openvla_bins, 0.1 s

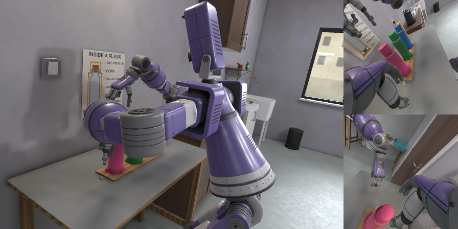R -233 -43 999, -13 96 25, -72 8 -69, 71, tips 15 4 124, 24 89 125, 6 89 125, -10 40 65. L -250 166 853, -13 96 24, 3 25 -97, 47, tips 15 -16 124, 24 -78 125, 7 -77 125, -10 -40 66. Base. Camera 571, 13 -96 -24

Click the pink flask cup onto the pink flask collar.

128 126 127 128 128 128 185 128 128 128 128 128 128 128 128 128 128 128 128 128 128 128 128 128 128 124 128 128 128 128 128 128 128 128 128 128 128 128 128 128 128
